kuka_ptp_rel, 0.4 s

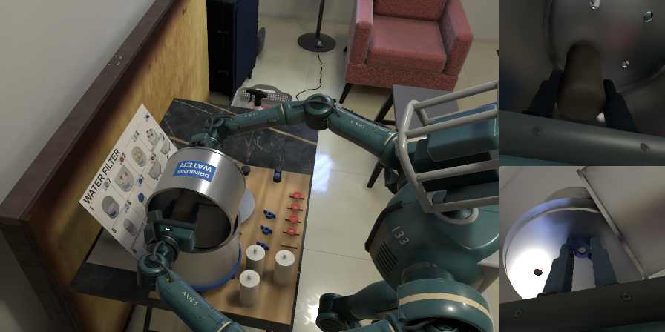R joints 92 33 -109 53 16 73 10, 605 -104 1010, 0 100 0, -39 0 -92, 21. L joints 82 25 -80 56 -19 60 -84, 605 -2 1011, 0 -99 -14, -100 0 1, 46. Torso joints 295. Base. Camera 333 682 1836, 12 -72 -69, -98 -20 3

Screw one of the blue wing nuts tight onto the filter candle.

R: PTP_REL {A1 0.19, A2 -0.01, A3 -0.19, A4 0.01, A5 -0.20, A6 -0.06, A7 0.37}
R: GRIP(42.2)
L: PTP_REL {A1 0.17, A2 -0.29, A3 -0.16, A4 -0.59, A5 -0.10, A6 0.43, A7 0.26}
L: GRIP(56.2)
